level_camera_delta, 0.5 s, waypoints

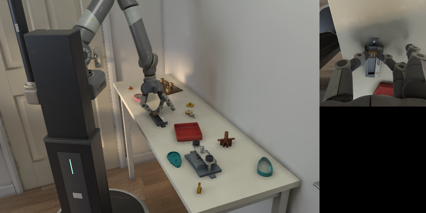R -63 707 1440, 5 100 2, 94 -6 33, 19, tips 0 -22 176, 30 98 176, 0 20 178, -30 98 176. Base. Camera 749, -2 43 90, 100 5 0

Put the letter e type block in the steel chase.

R500501500500500500509t500495500i500500500m500505500r500500500 B500500500
